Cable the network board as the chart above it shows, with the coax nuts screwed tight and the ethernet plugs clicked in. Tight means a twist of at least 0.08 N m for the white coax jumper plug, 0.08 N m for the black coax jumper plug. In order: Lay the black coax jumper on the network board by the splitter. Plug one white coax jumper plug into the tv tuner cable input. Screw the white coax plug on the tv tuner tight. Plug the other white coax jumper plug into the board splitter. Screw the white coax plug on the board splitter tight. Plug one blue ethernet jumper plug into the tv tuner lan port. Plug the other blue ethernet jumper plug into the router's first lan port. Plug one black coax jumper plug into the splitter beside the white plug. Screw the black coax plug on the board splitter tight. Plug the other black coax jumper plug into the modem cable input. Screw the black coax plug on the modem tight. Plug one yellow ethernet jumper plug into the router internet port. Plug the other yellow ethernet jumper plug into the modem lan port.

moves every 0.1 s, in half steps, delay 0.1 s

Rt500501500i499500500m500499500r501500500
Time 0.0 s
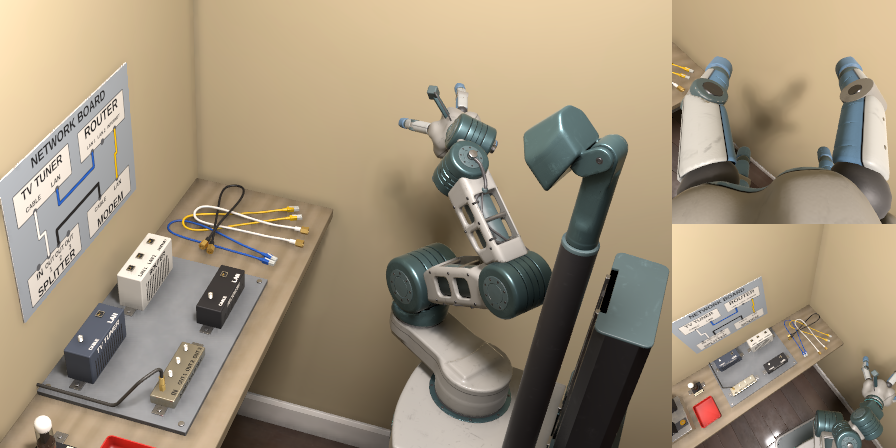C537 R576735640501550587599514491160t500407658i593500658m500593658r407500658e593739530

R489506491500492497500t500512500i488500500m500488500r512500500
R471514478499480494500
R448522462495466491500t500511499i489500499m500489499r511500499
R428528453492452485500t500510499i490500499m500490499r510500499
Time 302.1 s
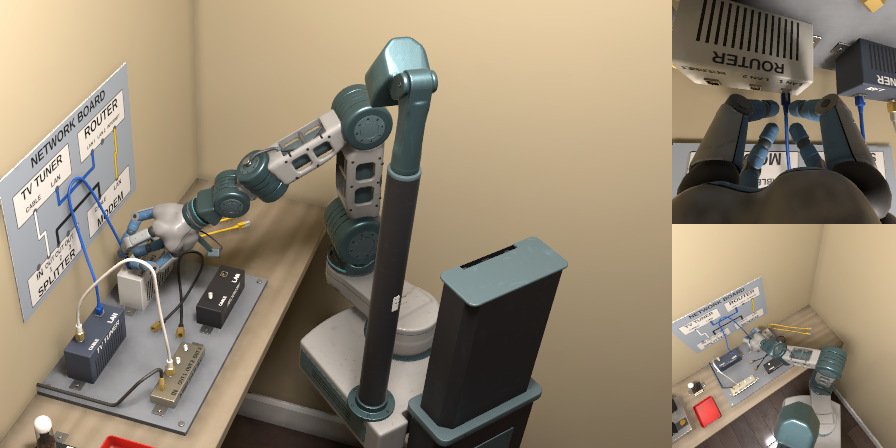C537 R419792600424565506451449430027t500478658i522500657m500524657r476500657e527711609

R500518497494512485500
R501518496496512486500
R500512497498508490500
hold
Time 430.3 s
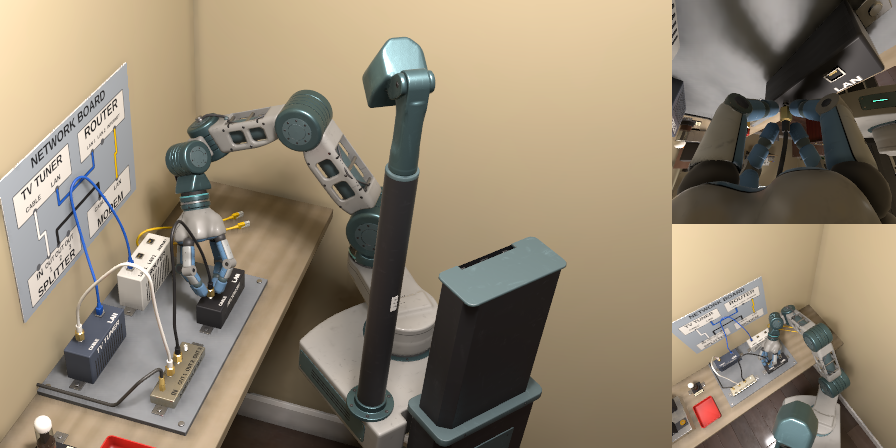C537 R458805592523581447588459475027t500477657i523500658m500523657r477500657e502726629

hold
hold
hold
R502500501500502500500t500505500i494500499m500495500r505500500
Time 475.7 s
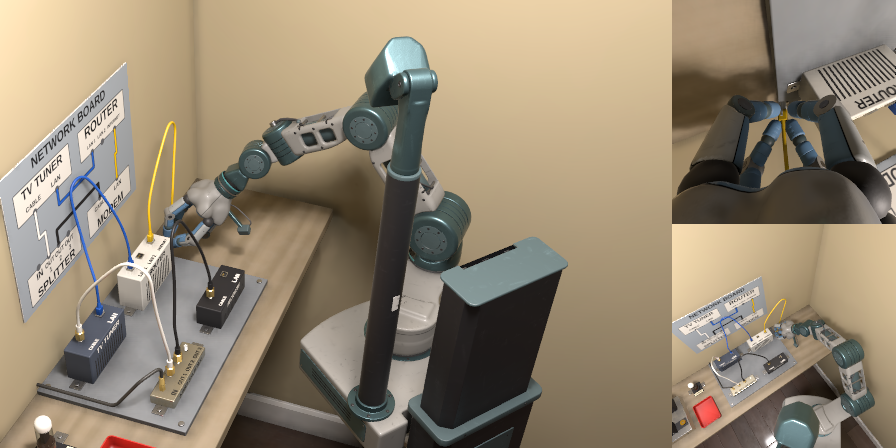C537 R434811641433573486433432469015t500480658i520500658m500514656r484500657e535726633

R528466485512506495500
R544450466518508494500
R553446455520510491500
R559450445522510490500
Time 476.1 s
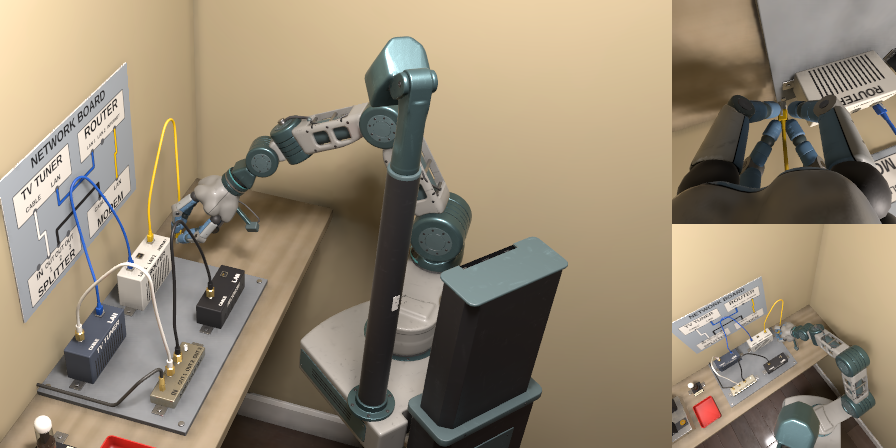C537 R440804636435576497430438466015t500480658i520500658m500514656r484500657e542720627

R561458439520510488500
R562468435518508491500
R563476430516508493500
R563486428514506493500e543486489
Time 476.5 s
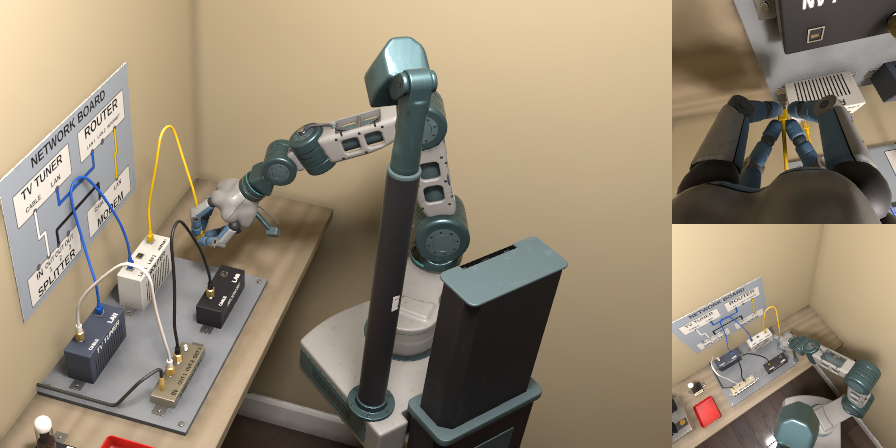C537 R454795624440579512424447463015t500480658i520500658m500514656r484500657e556713617

R560496428512504495500e525490508
R551514439509502495500e503494515
R539526450508502496500e483498512
R519530471505502497500e473500504
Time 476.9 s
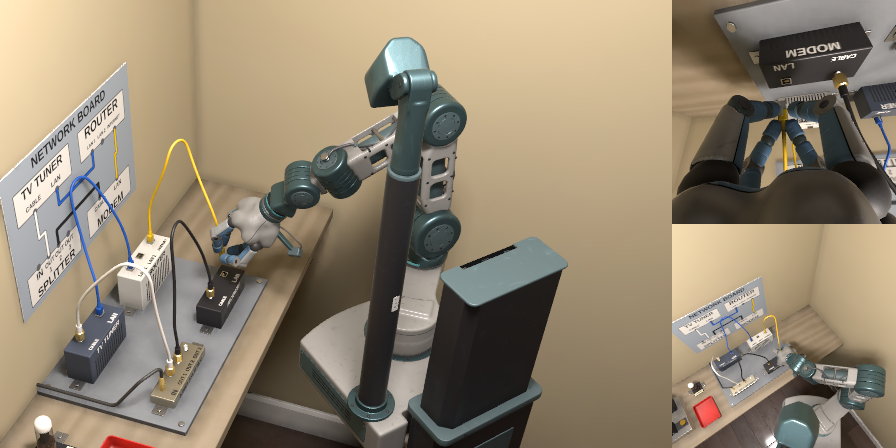C537 R466796610442579520421453461015t500480658i520500658m500514656r484500657e563711617

R501526490e474500499
R494516501
R497506500
R500502500
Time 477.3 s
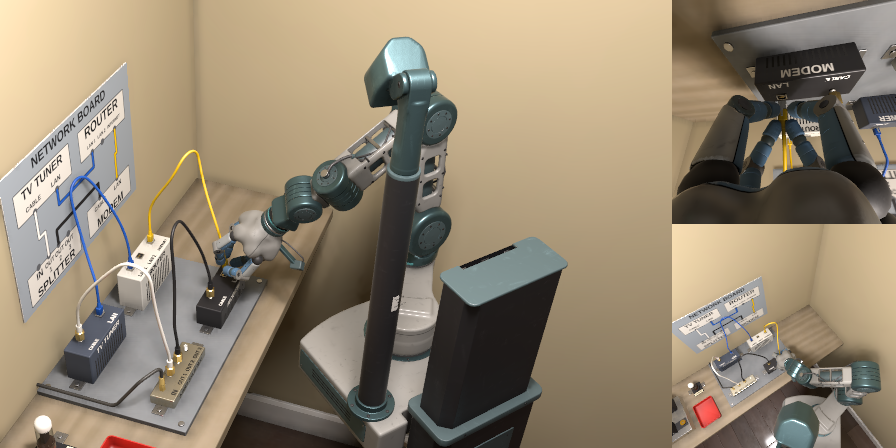C537 R467800608443580522420454461015t500480658i520500658m500514656r484500657e558711617

hold
hold
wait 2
R500506500504500508500
R500512500505500512500
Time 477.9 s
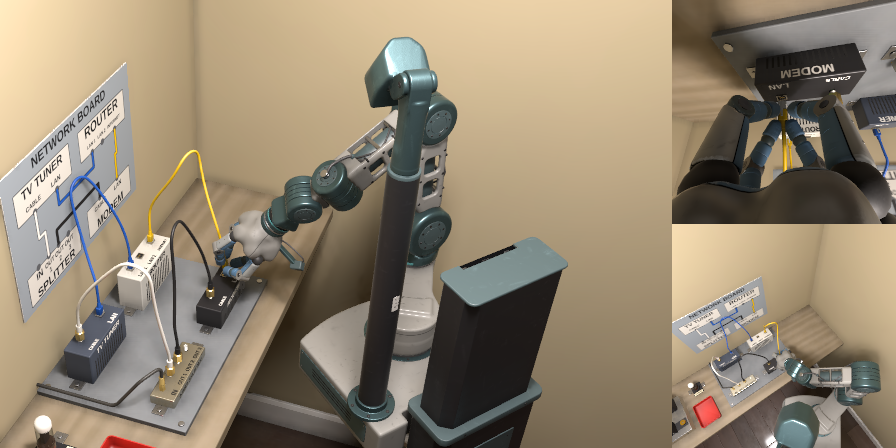C537 R466801608443579522421454461015t500480658i520500658m500514656r484500657e558711617

R500508500505500509500
hold
hold
hold
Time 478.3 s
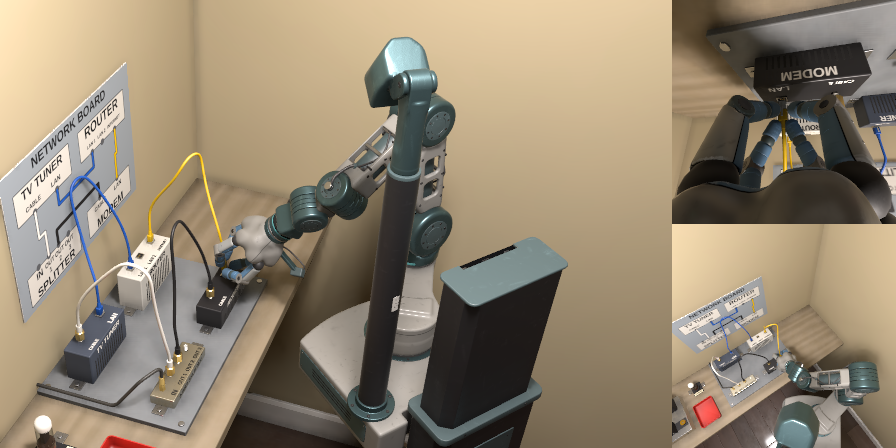C537 R466802608439575524423451459015t500480658i520500658m500514656r484500657e557711616

R498502499
hold
R499502502
R499502502
R500504500
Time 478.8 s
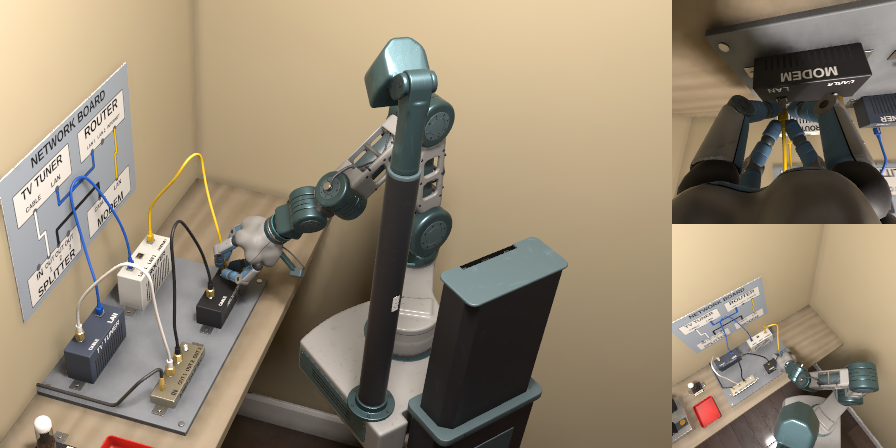C537 R466802608439575524423451459015t500480658i520500658m500514656r484500657e556711616

R500504500
R500506500
R500506500
hold
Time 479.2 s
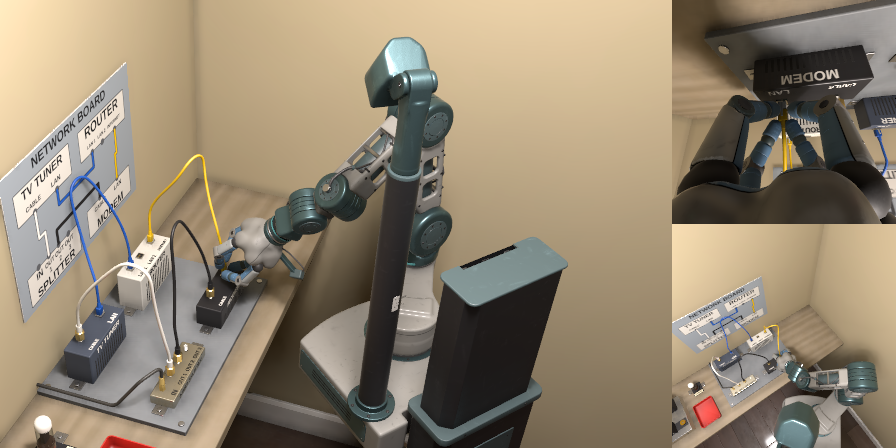C537 R466803608439575524423451459015t500480658i520500658m500514656r484500657e556711615

hold
hold
R500504500
R500508500
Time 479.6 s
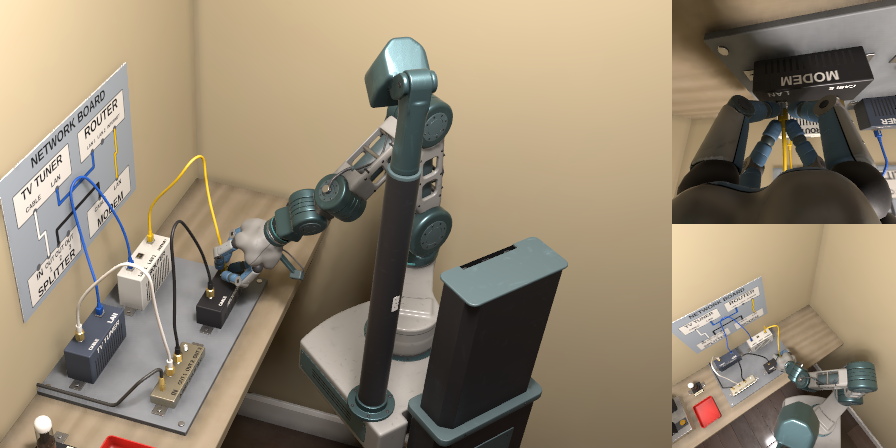C537 R466804608439575524423451459015t500480658i520500658m500514656r484500657e556711615

R499510502
R499512502
R496514502
R494518501
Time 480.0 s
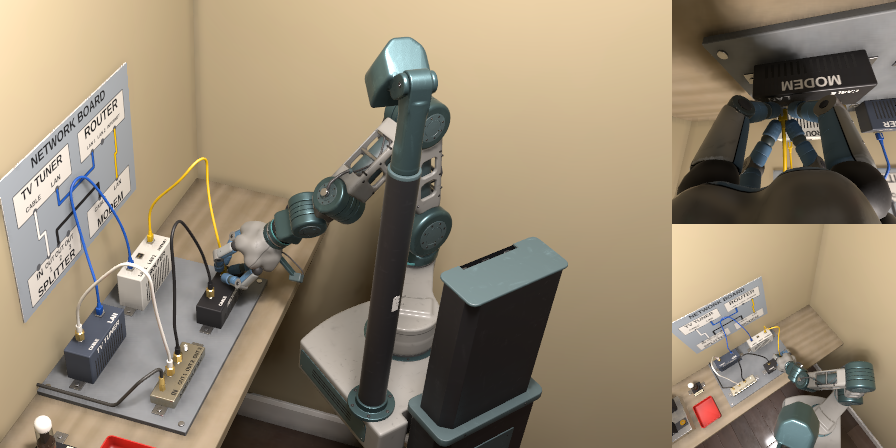C537 R466806609439575524423450459014t500481657i520500657m500514656r484500657e554711614

R494518501t500497500
R494516501498498499500t500496501
R498508499t500494502i503500501
R501498498t500494504i504500502
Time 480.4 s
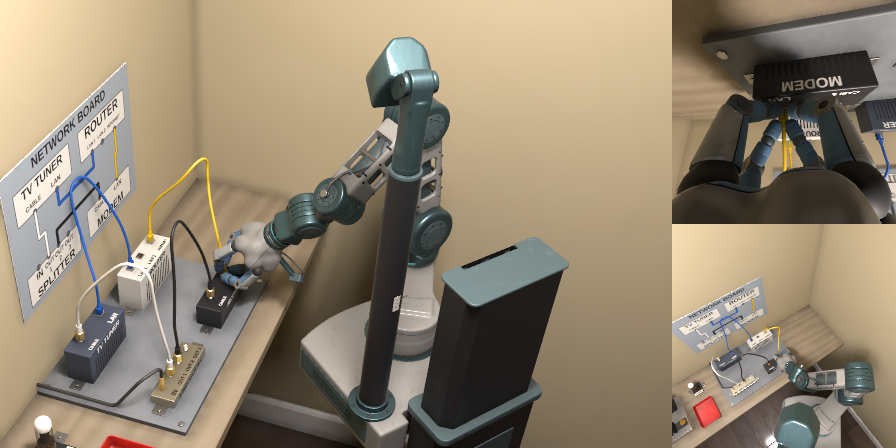C537 R466806609438575524424450459014t500481656i519500657m500514656r484500657e554711614

R503494497t500493505i505500502
R501492498
hold
hold
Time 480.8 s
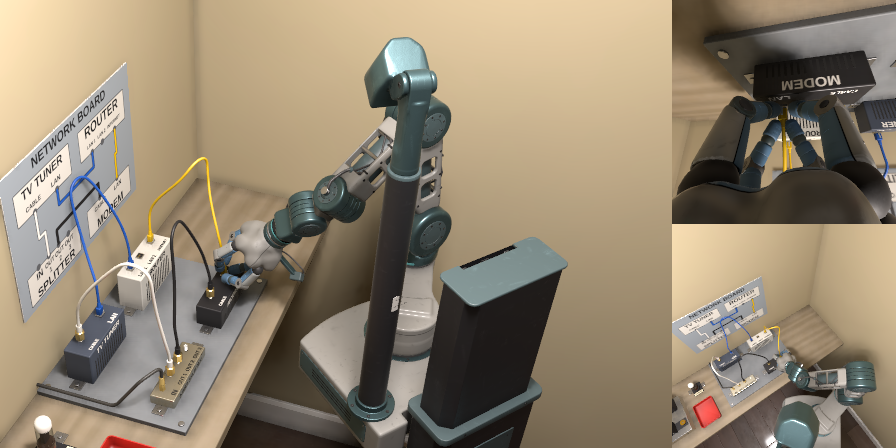C537 R466805608439576523423451459014t500481658i521500658m500514656r484500657e555711615

hold
R501498498t500495498i502500499m500512501r491500500
R501502498m500514502r490500500
Rt500494498i502500499m500515502r490500500
Rm500505501r495500501
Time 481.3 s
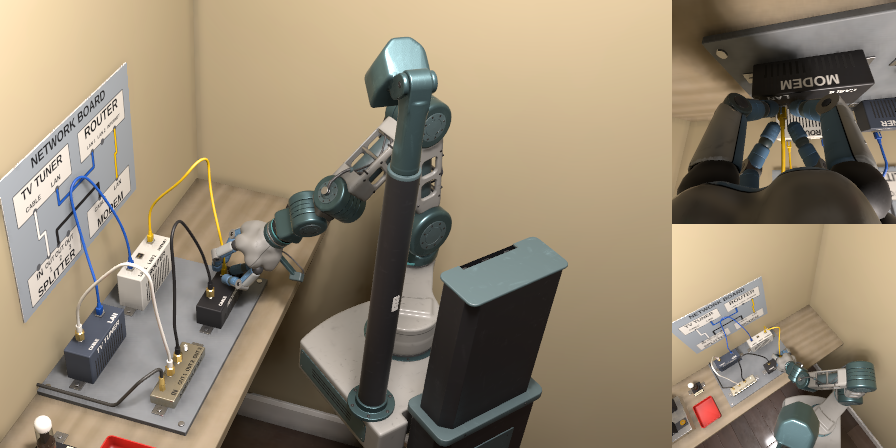C537 R466805608439575523424450459027t500477656i523500657m500523657r477500657e555711615

R503500500t500497501m500499500r500500501
R506494499t500497501i497500499m500496499r503500499
R511486496t500506497i485500493m500485493r515500493
R517478496t500516493i474500486m500474486r526500486
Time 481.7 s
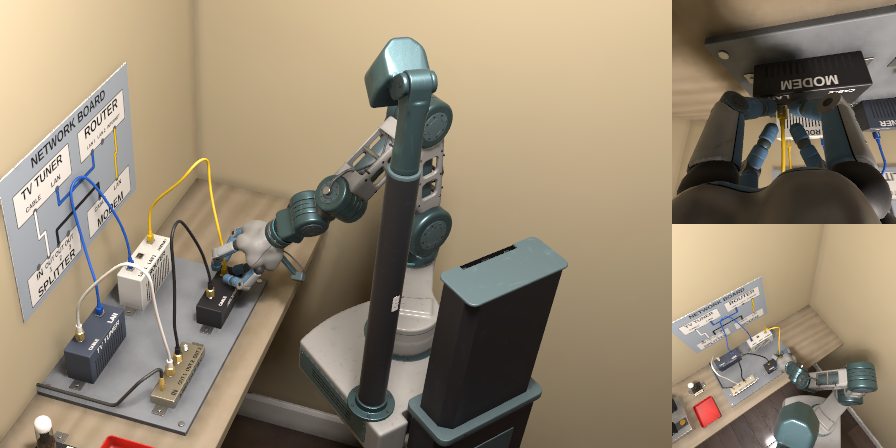C537 R467804608439575523424451459031t500474657i522500657m500524657r476500657e556711615

R528470500498492496500t500519491i472500483m500472483r528500483
R539462509496484489500t500494503i507500504m500506504r494500504
R551458527495474481500t500490507i515500508m500512507r485500508
R556456542495466475500t500491506i515500507m500512506r486500507
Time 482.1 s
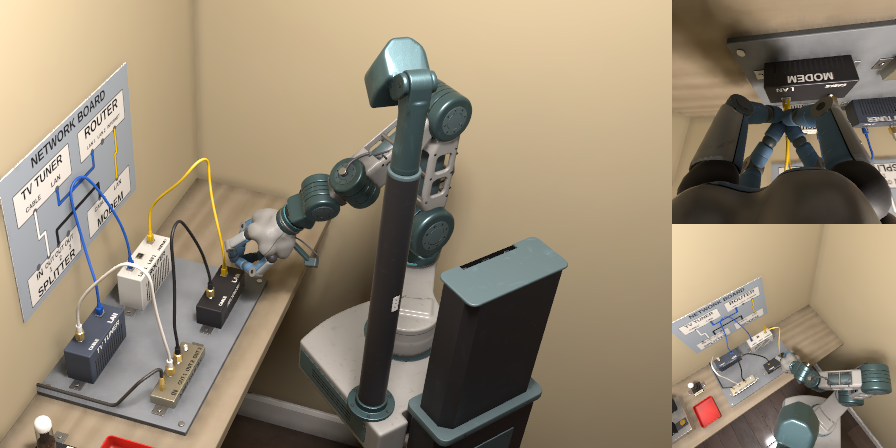C537 R474798609441579517425454453012t500483654i511500652m500514653r488500652e565710621

R559456551494464476500t500497502
R555460553494468479500
R539472540497478485500
R521484525499488492500
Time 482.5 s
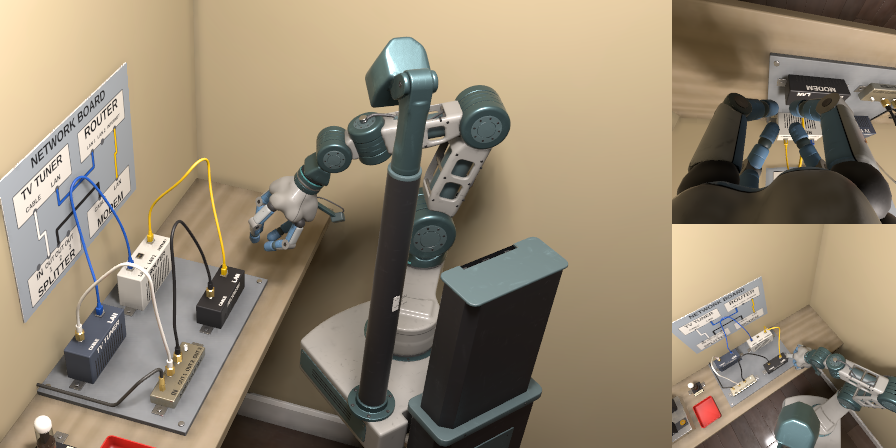C537 R486789619452588501431463438027t500477657i523500657m500523657r477500657e586713621

hold
R503500503498498499500
hold
hold
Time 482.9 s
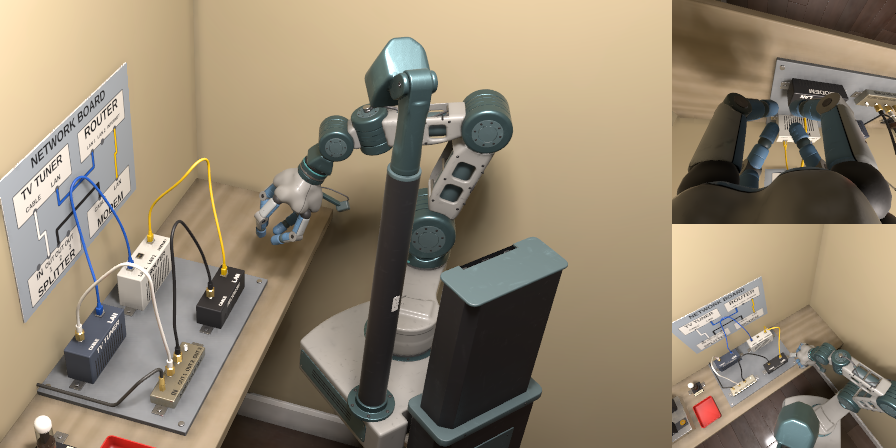C537 R488788620454589499433464435028t500477657i523500657m500523657r477500657e588713618

hold
hold
hold
R497502500
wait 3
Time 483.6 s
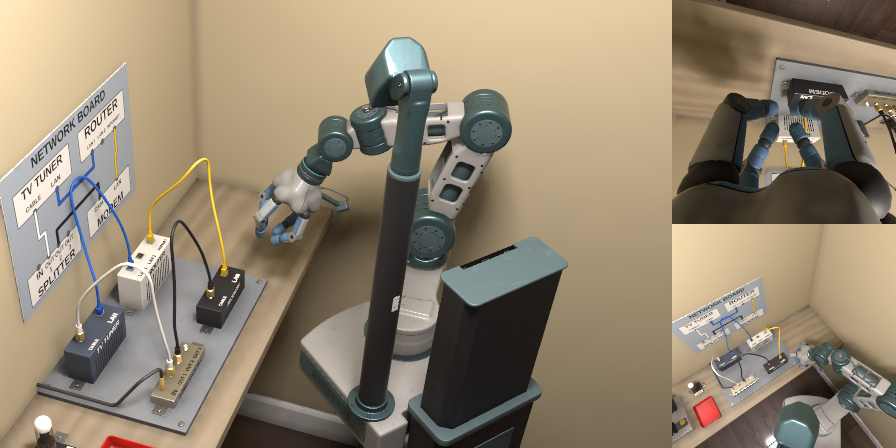C537 R487788620454589499433464435028t500477657i523500657m500523657r477500657e587713618

hold
hold
hold
hold
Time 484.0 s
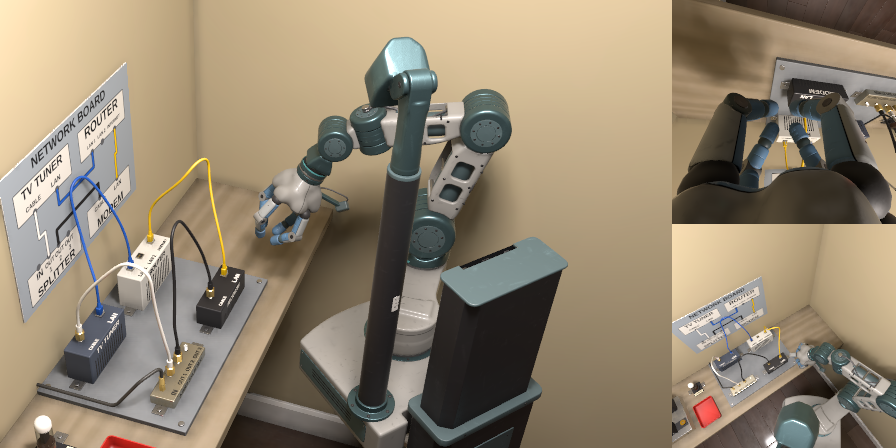C537 R487788620454589499433464435028t500477657i523500657m500523657r477500657e587713618

hold
hold
hold
hold
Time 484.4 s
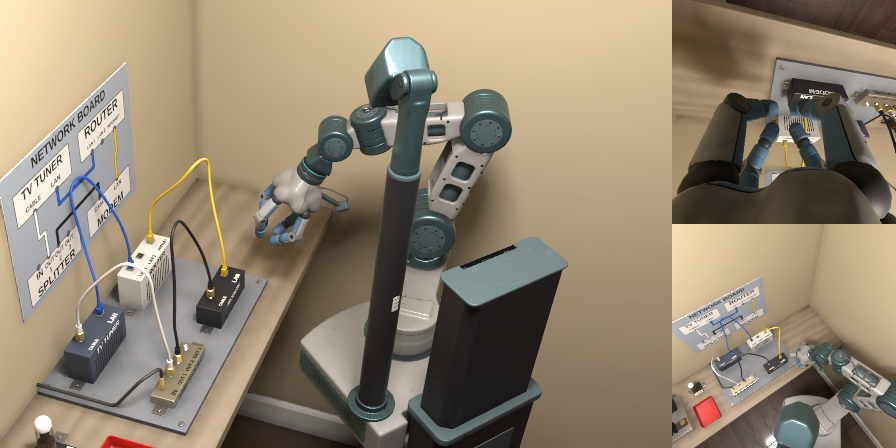C537 R487788620454589499433464435028t500477657i523500657m500523657r477500657e587713618

done
